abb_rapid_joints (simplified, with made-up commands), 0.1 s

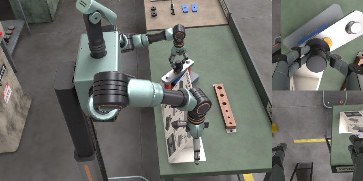R joints -7 147 123 -41 56 111, 398 -331 1360, 0 0 -100, 0 100 0, 126, tips 0 -75 146, 12 74 147, -12 74 147. L joints 8 45 98 46 -104 -166, 447 456 1092, 0 0 -100, 99 14 0, 30, tips 0 23 145, 12 -23 147, -12 -24 147. Torso joints 940. Base. Camera 228 -1040 2358, -3 71 -70, 100 -3 -7
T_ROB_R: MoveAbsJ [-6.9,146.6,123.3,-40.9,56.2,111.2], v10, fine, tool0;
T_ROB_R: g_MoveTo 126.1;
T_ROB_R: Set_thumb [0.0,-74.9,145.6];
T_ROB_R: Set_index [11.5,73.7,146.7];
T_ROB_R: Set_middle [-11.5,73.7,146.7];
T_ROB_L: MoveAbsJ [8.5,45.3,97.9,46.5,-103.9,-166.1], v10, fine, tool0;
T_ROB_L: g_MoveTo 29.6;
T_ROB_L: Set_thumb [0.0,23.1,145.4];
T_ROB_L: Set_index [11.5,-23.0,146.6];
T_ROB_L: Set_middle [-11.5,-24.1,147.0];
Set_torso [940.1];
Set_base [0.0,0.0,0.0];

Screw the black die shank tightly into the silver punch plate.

T_ROB_R: MoveAbsJ [-7.0,146.6,123.2,-40.9,56.2,111.1], v10, fine, tool0;
T_ROB_R: Set_index [11.5,73.6,146.8];
T_ROB_R: Set_middle [-11.5,73.6,146.8];
T_ROB_L: MoveAbsJ [8.7,45.1,97.7,46.3,-104.1,-163.7], v10, fine, tool0;
T_ROB_L: g_MoveTo 32.2;
T_ROB_L: Set_thumb [0.0,25.1,145.4];
T_ROB_L: Set_index [11.5,-25.0,146.6];
T_ROB_L: Set_middle [-11.5,-26.0,147.0];
